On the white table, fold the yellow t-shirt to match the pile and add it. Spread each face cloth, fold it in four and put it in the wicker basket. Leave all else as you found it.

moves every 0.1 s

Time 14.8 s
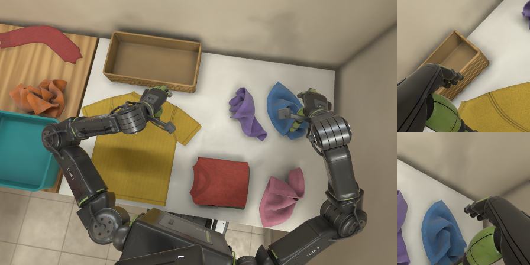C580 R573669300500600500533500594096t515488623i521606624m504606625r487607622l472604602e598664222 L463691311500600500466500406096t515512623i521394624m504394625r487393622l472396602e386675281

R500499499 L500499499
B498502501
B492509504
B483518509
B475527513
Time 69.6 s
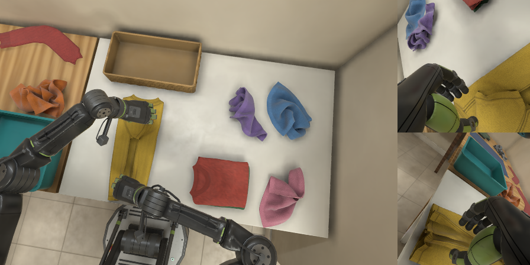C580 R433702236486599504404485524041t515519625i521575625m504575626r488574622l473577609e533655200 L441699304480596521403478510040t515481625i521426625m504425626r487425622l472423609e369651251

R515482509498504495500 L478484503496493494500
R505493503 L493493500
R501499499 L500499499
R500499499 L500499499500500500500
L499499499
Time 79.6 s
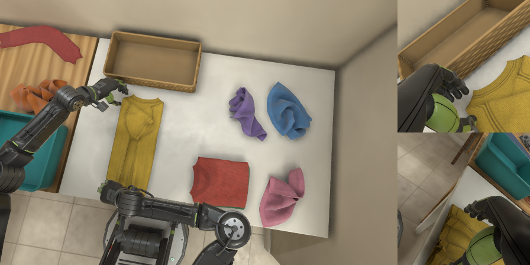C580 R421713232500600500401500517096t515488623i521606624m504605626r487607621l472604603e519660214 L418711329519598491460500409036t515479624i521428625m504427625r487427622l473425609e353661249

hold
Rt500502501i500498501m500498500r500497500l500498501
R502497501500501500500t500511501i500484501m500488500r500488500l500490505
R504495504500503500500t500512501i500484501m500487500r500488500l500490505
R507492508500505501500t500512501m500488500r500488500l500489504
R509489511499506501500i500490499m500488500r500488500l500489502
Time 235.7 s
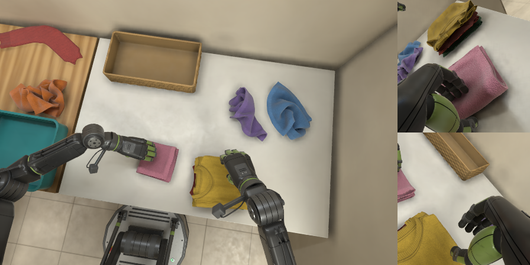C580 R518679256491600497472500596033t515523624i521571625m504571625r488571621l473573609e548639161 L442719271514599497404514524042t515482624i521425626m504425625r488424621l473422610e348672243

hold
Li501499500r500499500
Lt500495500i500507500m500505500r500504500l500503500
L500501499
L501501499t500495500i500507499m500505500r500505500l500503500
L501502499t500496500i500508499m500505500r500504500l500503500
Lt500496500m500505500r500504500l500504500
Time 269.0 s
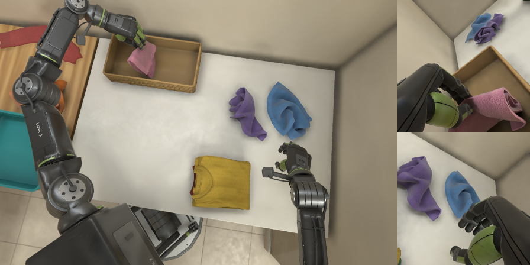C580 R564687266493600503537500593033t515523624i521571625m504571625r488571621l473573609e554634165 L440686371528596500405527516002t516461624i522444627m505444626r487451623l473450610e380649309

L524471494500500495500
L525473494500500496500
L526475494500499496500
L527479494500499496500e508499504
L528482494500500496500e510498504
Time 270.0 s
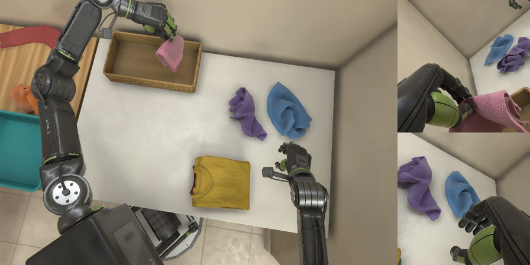C580 R564687267493600503537500593033t515523624i521571625m504571625r488571621l473573609e554634165 L472666366539592500409539515002t516460623i522443627m505444626r487451623l473450610e391650313

L535491493e521503505
L535494493500500498500
L535496492501500498500
L538500492500499497500
L540503491
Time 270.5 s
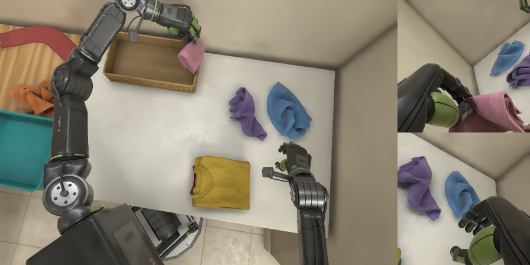C580 R564687267493600503537500593033t515523624i521571625m504571625r488571621l473573609e554634165 L492665363542591500410542514002t516460623i522443627m505444626r487451623l473450610e402652315

L539506492500500498500
L536507492
L528509493
L519510495500500499500
L511514497
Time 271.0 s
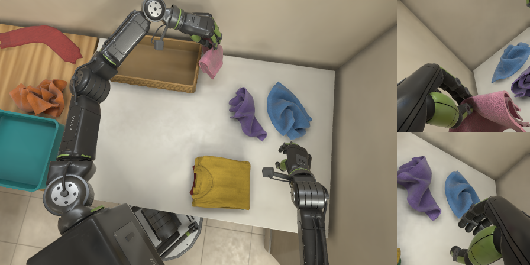C580 R564687267493600503537500593033t515523624i521571625m504571625r488571621l473573609e554634165 L508670360544590499411543514002t516460623i522443627m505443626r487451623l473450610e414655316

L506517497
L503518497
L502517498
L501514498
L500511498i496532483
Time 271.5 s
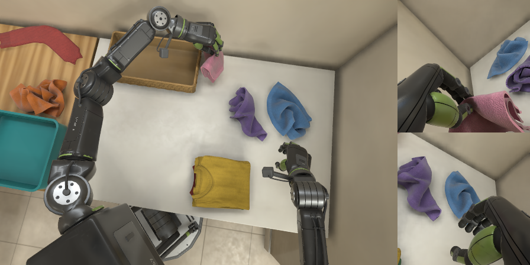C580 R564687267493600503537500593033t515523624i521571625m504571625r488571621l473573609e554634165 L510680360544590499411544514002t516460623i522443627m505444626r487451623l473450610e415660315

L500505498
hold
hold
hold
hold
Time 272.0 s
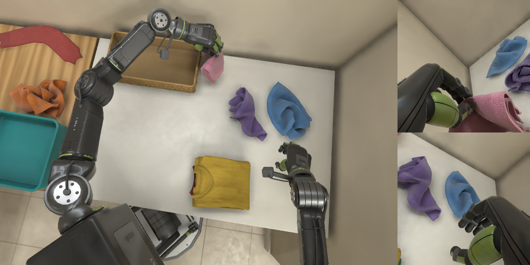C580 R564687267493600503537500593033t515523624i521571625m504571625r488571621l473573609e554634165 L510681360544590499411544514002t516460623i522443627m505444626r487451623l473450610e415661315

hold
hold
hold
hold
hold
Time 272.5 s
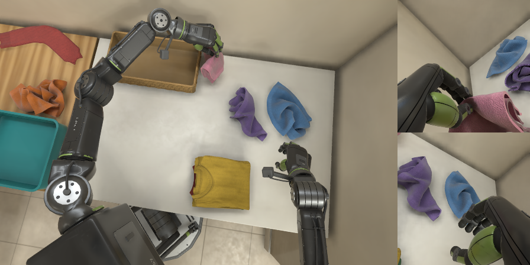C580 R564687267493600503537500593033t515523624i521571625m504571625r488571621l473573609e554634165 L510681360544590499411544514002t516460623i522443627m505444626r487451623l473450610e415661315

hold
hold
hold
hold
hold
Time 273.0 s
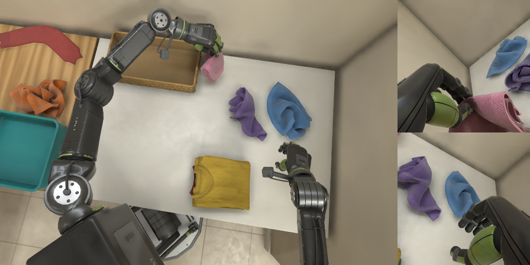C580 R564687267493600503537500593033t515523624i521571625m504571625r488571621l473573609e554634165 L510681360544590499411544514002t516460623i522443627m505444626r487451623l473450610e415661315

hold
hold
hold
hold
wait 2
L497499499
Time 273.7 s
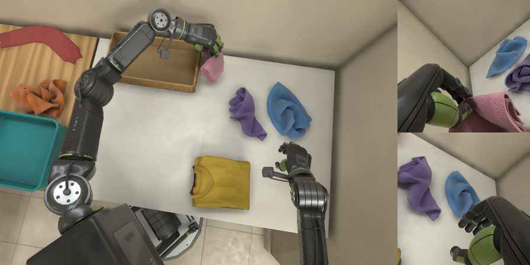C580 R564687267493600503537500593033t515523624i521571625m504571625r488571621l473573609e554634165 L510681360544590499411544514002t516460623i522443627m505444626r487451623l473450610e415661315

L495500499500500499500
L492500500e492498499
L489501500500500498500
L486502501
L484504501500500498500
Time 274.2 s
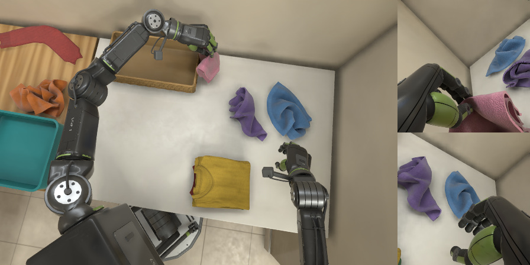C580 R564687267493600503537500593033t515523624i521571625m504571625r488571621l473573609e554634165 L504683361546589499412546514002t516460623i522443627m505443626r487451623l473450610e410661315

L483504501
L482504501
L482504501
L483504501
L483505502499500500500
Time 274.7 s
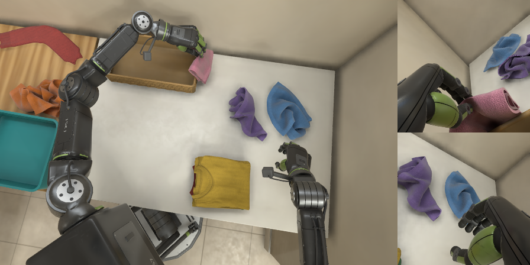C580 R564687267493600503537500593033t515523624i521571625m504571625r488571621l473573609e554634165 L496686362547588500413547515002t516460623i522443627m505443626r487451623l473450610e403662314

L483505502
L483505502
L483505501
L483505501
L483505501499500500500
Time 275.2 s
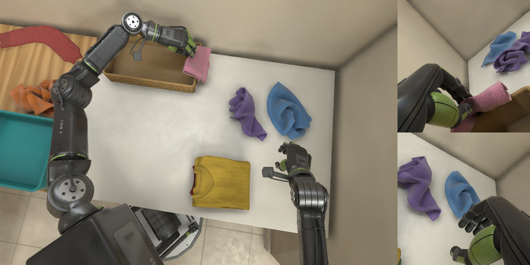C580 R564687267493600503537500593033t515523624i521571625m504571625r488571621l473573609e554634165 L487689364547588499413547514002t516460623i522443627m505443626r487451623l473450610e397662313

L483505501
L483506501
L483507501
L484507501499501501500
L484507502499501502500
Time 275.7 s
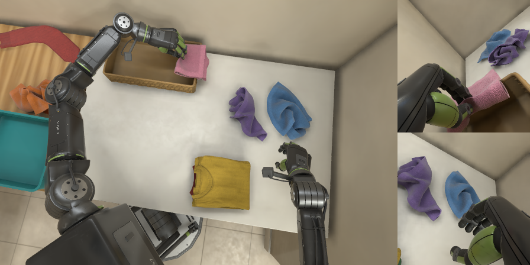C580 R564687266493600503537500593033t515523624i521571625m504571625r488571621l473573609e554634165 L477694365546589497413546514002t516460623i522443627m505443626r487451623l473450610e393662311

L485507501500500502500
L485507501500500502500
L485507501500500503500
L485508501500500503500
L484508501500501503500
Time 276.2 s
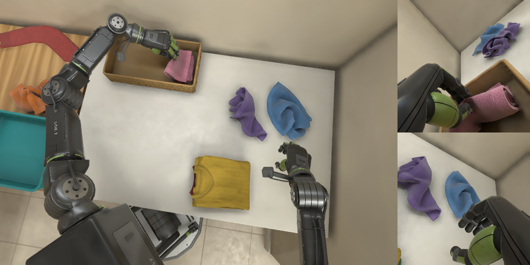C580 R564687267493600503537500593033t515523624i521571625m504571625r488571621l473573609e554634165 L469699366542591497410542514002t516460623i522443627m505444626r487451623l473450610e390662311

L484507501501500504500
L484506501501500504500
L485506501501500504500
L485506501501500504500
L484506501501500505500
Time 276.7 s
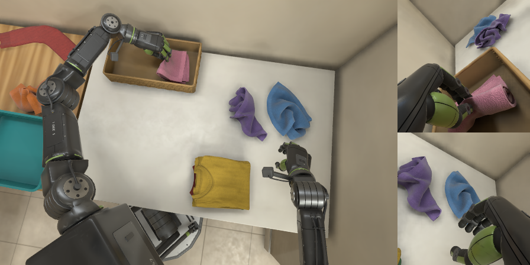C580 R564687267493600503537500593033t515523624i521571625m504571625r488571621l473573609e554634165 L461703368535593498408535515002t516460624i522443627m505444626r487451623l473450610e388661310

L484506501501500505500
L484506501500500505500
L484505501500500505500
L484504501501500504500
L483504501501500504500
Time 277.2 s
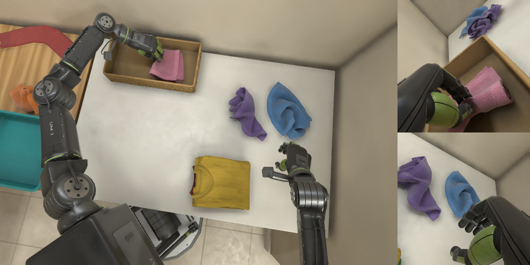C580 R564687267493600503537500593033t515523624i521571625m504571625r488571621l473573609e554634165 L452707369528596499405528515002t516460624i522443627m505444626r487451623l473450610e386659310

L482503501501500504500
L483503501501500504500
L483504501501500504500
L483504501501500505500
L483503501501500505500
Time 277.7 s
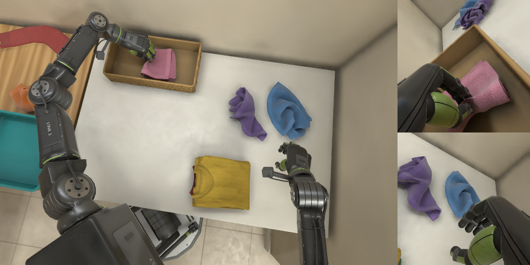C580 R564687267493600503537500593033t515523624i521571625m504571625r488571621l473573609e554634165 L442710371520598500403520516002t516460624i522443627m505444626r487451623l473450610e384658309

L483503501501500504500
L483503501501500504500
L483503501501500504500
L483503501500500505500
L483503501500500505500
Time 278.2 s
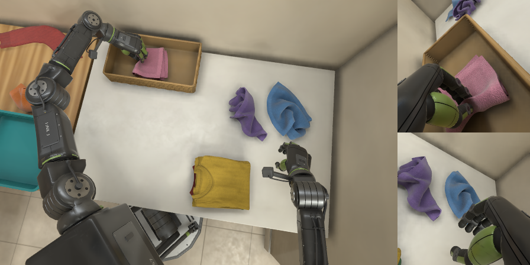C580 R564687267493600503537500593033t515523624i521571625m504571625r488571621l473573609e554634165 L433713372513599501402513516002t516460624i522443627m505444626r487451623l473450610e383657309

L484503501501500504500
L484503501501500504500
L486502501501500504500
L489502501501500503500
L492501500501500503500
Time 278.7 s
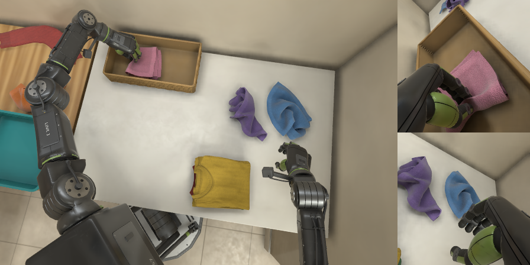C580 R564687266493600503537500593033t515523624i521571625m504571625r488571621l473573609e554634165 L426715374507600502402506516002t516460624i522443627m505444626r487451623l473450610e383657309

L494500499
hold
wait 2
Lt506455471
Lt505460476i497527486m499512493r500499500l499498500
Lt502483492i498510495m499500497r500491500l497488501
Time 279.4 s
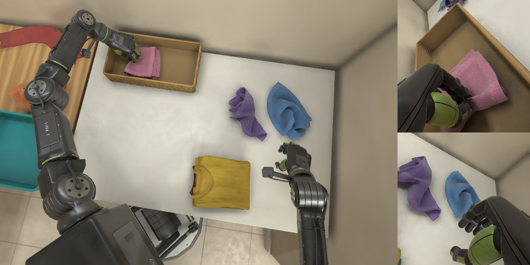C580 R564687267493600503537500593033t515523624i521571625m504571625r488571621l473573609e554634165 L425715374506600502401505516002t516460624i522443627m505444626r487451623l473450610e383656309

L500499498t499510500i499490499m499488499r500482500l498481501
Lt500518501i500486499m501486500r500481499l500480500
Lt500520501i500486499m500488500r501487499l502488499
Li500492499m500494500r500493499l502494499
Lt500503500i500498500r500497500
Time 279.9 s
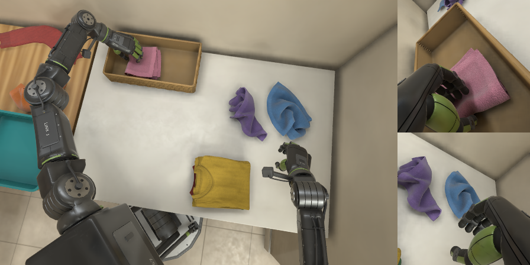C580 R564687267493600503537500593033t515523624i521571625m504571625r488571621l473573609e554634165 L425715374506600502401505516037t515480624i521428625m504428625r487429621l473427610e382656309

Lm500501500
hold
L501498498t500499500
hold
hold
L501498499
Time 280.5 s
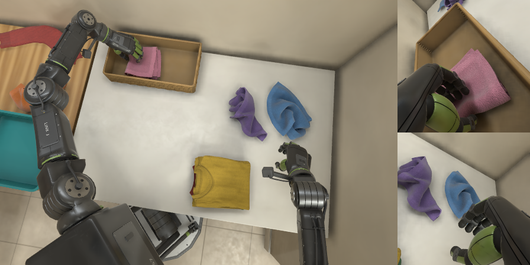C580 R564687267493600503537500593033t515523624i521571625m504571625r488571621l473573609e554634165 L425715374505600502401505516034t515478624i521429625m504429625r487428622l473427610e382656309

hold
L501498498
hold
L500494498
L500487498
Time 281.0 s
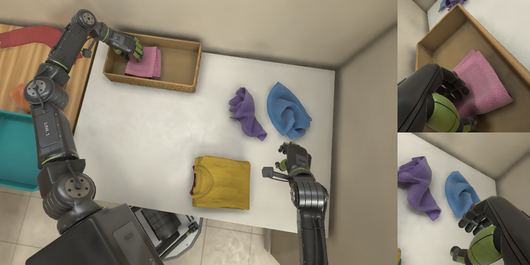C580 R564687267493600503537500593033t515523624i521571625m504571625r488571621l473573609e554634165 L425714374506600502401505516034t515478624i521429625m504429625r487428622l473427610e382656309

L500482498
L500480498
L501479496
L503478494500499500500
L505478492500498501500
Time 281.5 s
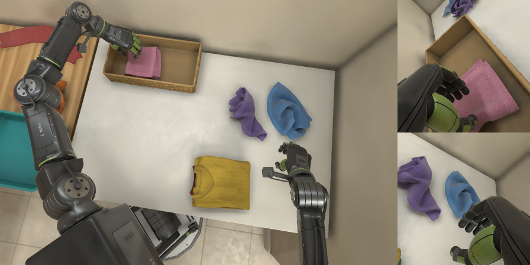C580 R564687267493600503537500593033t515523624i521571625m504571625r488571621l473573609e554634165 L426703372505600502401505515034t515478624i521429625m504429625r487428622l473427610e379651308

L505477493
L505477493500498500500
L505478493500498500500
L503483494
hold
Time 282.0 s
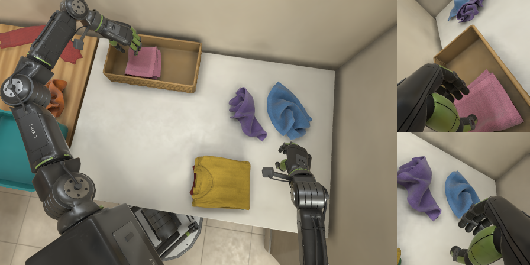C580 R564687266493600503537500593033t515523624i521571625m504571625r488571621l473573609e554634165 L428693370504600503401504513034t515478624i521429625m504429625r487428622l473427610e375646306

L500497498
L500499498
hold
Li500501500r500501500
L502497497500499500500t500496500i500505500m500504500r500505500l500504500
L505496494500497500500
L509494491499495500500t500496500
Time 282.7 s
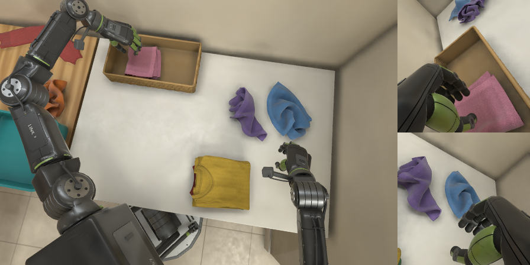C580 R564687267493600503537500593033t515523624i521571625m504571625r488571621l473573609e554634165 L430693369504600502401504511028t515475624i521432625m504432625r487432622l473430610e374644306

L512491487497493500500t500495499i500503499
L515490485496491500500t501483496i499509498m500504499
L519488483496490500500t500495499i500503500m500501500
L523488480496488500500t501488497i500506499m500504499e493491496
L527488477495486499500t499509502i500495501m500498501e493493495
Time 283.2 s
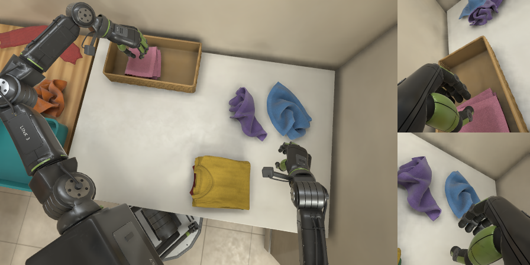C580 R564687266493600503537500593033t515523624i521571625m504571625r488571621l473573609e554634165 L439688361503600496400503493012t516464622i521439624m504435624r487433622l473430610e370639303

L529491476494485499500i500495501m500498501
L530495476494485499500
L531497475494485498500t500504501
L531498475493484498500
L532498475493484498500
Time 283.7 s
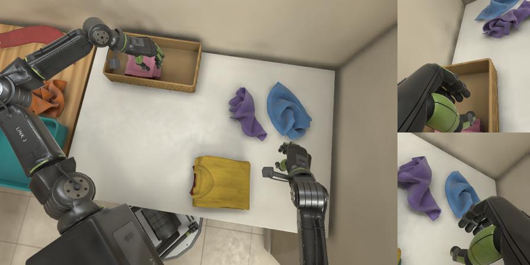C580 R564687267493600503537500593033t515523624i521571625m504571625r488571621l473573609e554634165 L455686348508599486406503466024t515473624i521434625m504434625r487433622l473430610e369637302

L533499475493485497500
L533499475493485497500
L533500476493485497500
L533500476494485497500
L533500476494485497500
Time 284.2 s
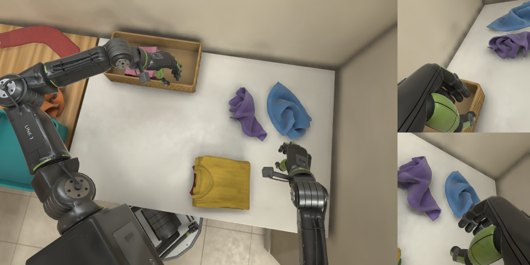C580 R564687267493600503537500593033t515523624i521571625m504571625r488571621l473573609e554634165 L474687335518596478419501441024t515473624i521434625m504434625r487433622l473430610e374644305

L533500477494485496500
L533500478495485496500
L533500479495485495500
L533501480496485495500
L533504481496486495500
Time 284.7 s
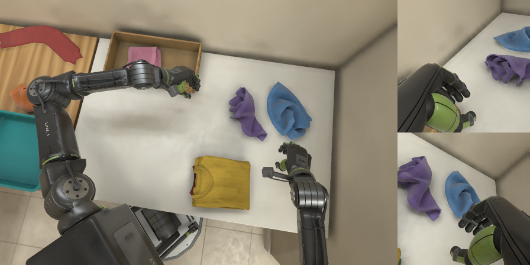C580 R564687267493600503537500593033t515523624i521571625m504571625r488571621l473573609e554634165 L492687324531592475438500421024t515473624i521434625m504433625r487433622l473430610e386657310

L533507480497486495500
L534511480497485495500
L534514482498485495500
L533518483498486495500e536526497
L531521484498487495500e536526493
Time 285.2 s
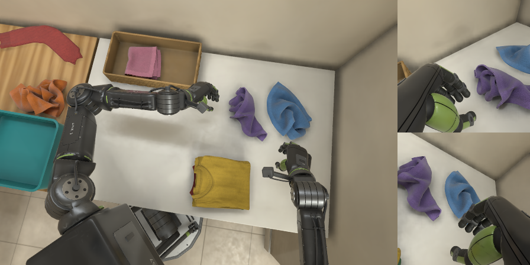C580 R564687267493600503537500593033t515523624i521571625m504571625r488571621l473573609e554634165 L511694315546587481461500408024t515473624i521434625m504433625r487433622l473430610e405673310

L527520487498489496500e530525491
L522519489499491496500
L517518492500493496500
L513517494500495497500
L510514497499496498500
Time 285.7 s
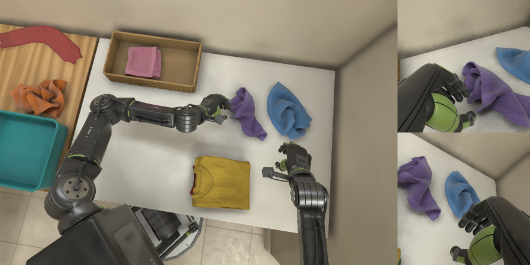C580 R564687266493600503537500593033t515523624i521571625m504571625r488571621l473573609e554634165 L522704311554583486475500403024t515473624i521434625m504433625r487433622l473430610e417684306

L507511498499497498500
L504506498
hold
hold
hold
L500500499
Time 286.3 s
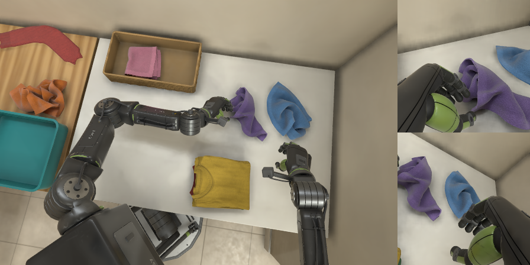C580 R564687266493600503537500593033t515523624i521571625m504571625r488571621l473573609e554634165 L525708311556582487479500402024t515473624i521434625m504433625r487433622l473430610e418686304

L501502499
L502504498
L503504497
L503503497
L503503498
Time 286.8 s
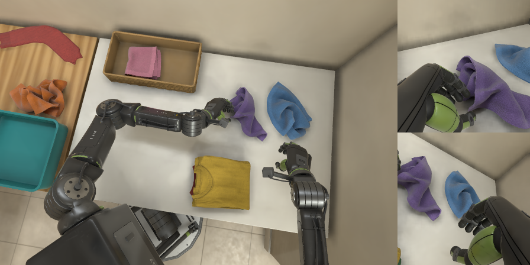C580 R564687266493600503537500593033t515523624i521571625m504571625r488571621l473573609e554634165 L527711310556582487479500402024t515473624i521434625m504433625r487433622l473430610e420688303

L502504498
L502504498
L502503498
L503503498
L503504498
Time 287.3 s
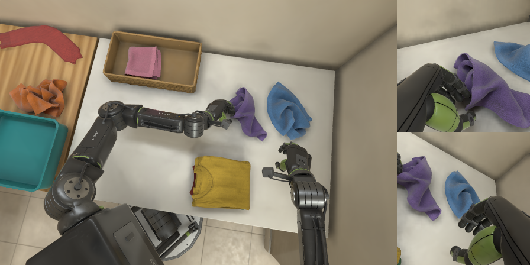C580 R564687266493600503537500593033t515523624i521571625m504571625r488571621l473573609e554634165 L528713310556582487478500402024t515473624i521434625m504433625r487433622l473430610e421689302

L502504498
L502503498
L503502498
L504502498
L504502499
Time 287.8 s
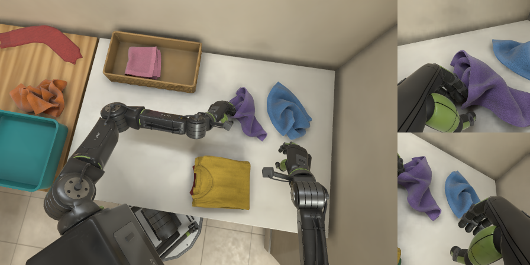C580 R564687266493600503537500593033t515523624i521571625m504571625r488571621l473573609e554634165 L530716309556582487479500402024t515473624i521434625m504433625r487433622l473430610e422690301

L504503499
L504503498
L504502498
L504502499
L503501499e504499501
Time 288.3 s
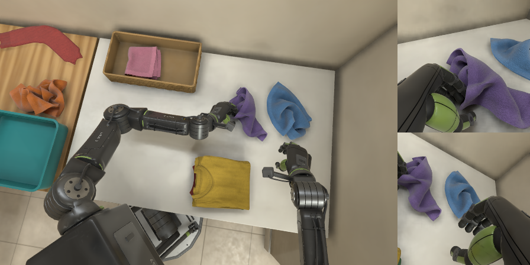C580 R564687266493600503537500593033t515523624i521571625m504571625r488571621l473573609e554634165 L533718309556582487479500402024t515473624i521434625m504433625r487433622l473430610e424691300

Le502498501
L499499499
hold
hold
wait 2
Lt500495500i500505500m500505500r500505500l500505500
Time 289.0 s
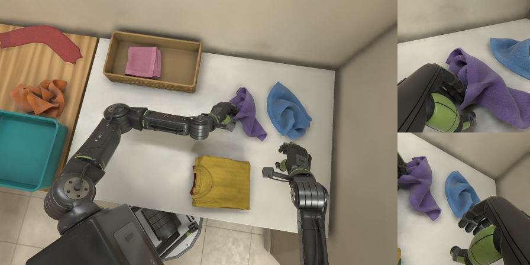C580 R564687266493600503537500593033t515523624i521571625m504571625r488571621l473573609e554634165 L533718309556582487479500402024t515473624i521434625m504434625r487433622l473431610e425691300

hold
Lt500495500i500505500m500505500r500505500l500506499
Lt500496500i500506500m500505500r500505500l500506499
Lt500496500i500505500m500505500r500505500l499505500
Lt500496500i500506500m500506500r500505500l500504500
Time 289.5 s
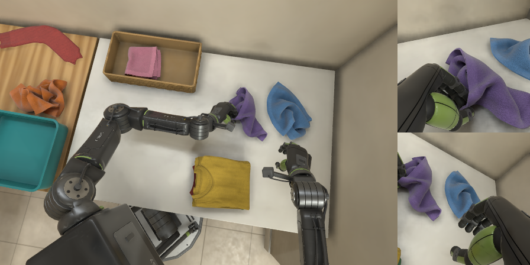C580 R564687266493600503537500593033t515523624i521571625m504571625r488571621l473573609e554634165 L533718309556582487479500402007t515465624i521443626m504442626r487442622l472440609e425691300

Lt500496500i500506500m500506500r500505500l500505500
Lt500496500i500506500m500506500r500505500l500505500
Lt500495500i500507499m500506500r500506500l500505500
Lt500494500i500507498m500506500r500506500l500505500
Lt500492499m500505499r500506500l500505500
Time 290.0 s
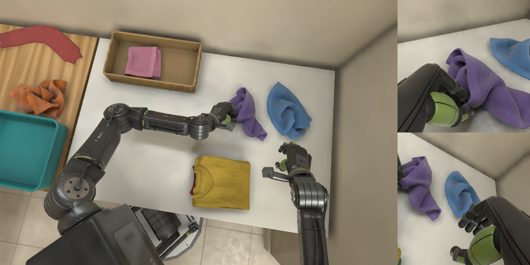C580 R564687266493600503537500593033t515523624i521571625m504571625r488571621l473573609e554634165 L533718309556582487479500402000t515464626i522448626m504450627r487450622l473448609e425691300

Lt501484495i499510496m501505497l500504500
Lt503472488i498516493m501508495
Lt503471487i498517492m501509495
Li498517493
L500499500t504472488
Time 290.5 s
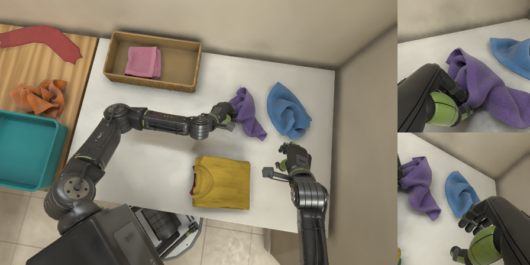C580 R564687266493600503537500593033t515523624i521571625m504571625r488571621l473573609e554634165 L533718309556582487479500402000t514462625i519448626m504451626r487453622l473451609e425691300

hold
hold
Li499517493
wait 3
L500499500
hold
hold
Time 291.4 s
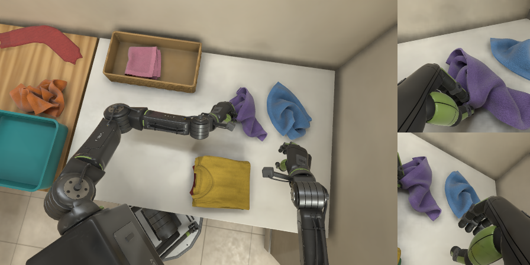C580 R564687266493600503537500593033t515523624i521571625m504571625r488571621l473573609e554634165 L533718309556582487479500402000t516462625i523450626m504451626r487454622l473451609e425691300

hold
R500498498t500493500i500506500m500507500r500507500l500507500 L500494500
R501497496501501501500 L500489500501501500500
R503496495502502502500m500505500 L500484500501502500500
R504495493502503503500 L500480500501502501500t502471488
R505494492502505504500 L501475501502503501500t502470487i496517493
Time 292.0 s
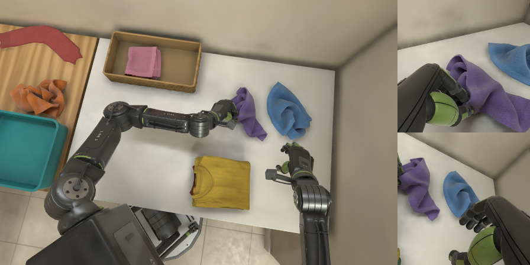C580 R565686265491599505539499592045t515517624i521577625m504577625r488578621l473579609e555634163 L533712310555583487477500403000t516462625i523450626m504451626r487454622l473451609e425689302

R505493491503505505500 L501471501502504501500t503469486i496518492m501509495
R506493490503505505500 L501466501503505501500t503468485e506483510
R507492488504506506500 L501462499503506501500t503467485i496518492m500510495
R506491488504507506500 L500461499503506501500t503466484i496519491
R506491488504507506500e501498485 L500460499504507501500
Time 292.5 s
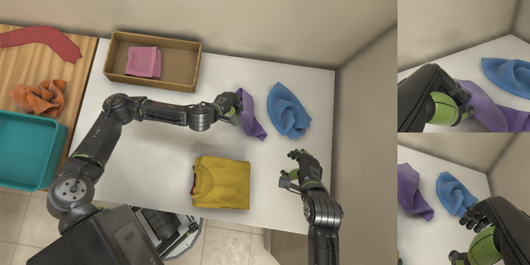C580 R569682260481597512549498587046t515516624i521577625m504577625r488578621l473580609e556635156 L534695310552584486468505406000t515462625i522450626m502452625r487454622l473451609e428680306

R505492488505506506500 L501460499504507501500t504464483i497521490m503509495
R504492488505506506500 L501461499504507501500t504464482
R503491489505506506500 L501461499504508500500t504463481m503510494
R502491489505506506500 L500461499504508500500t505462480i497523489
R501491489505506506500 L500461499504508500500e507479506
